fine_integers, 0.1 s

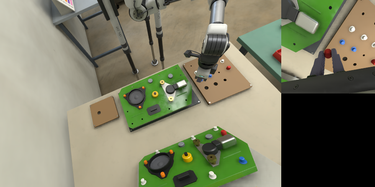R 728 107 102, 0 0 -100, -69 73 0, 18. Base. Camera 964 -179 705, -44 -2 -90, 37 91 -20
72768,10660,10164,11589,-29175,62,1776,0,0,0

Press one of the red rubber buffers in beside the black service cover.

73655,5526,10589,11587,-29180,109,33,0,-1,0
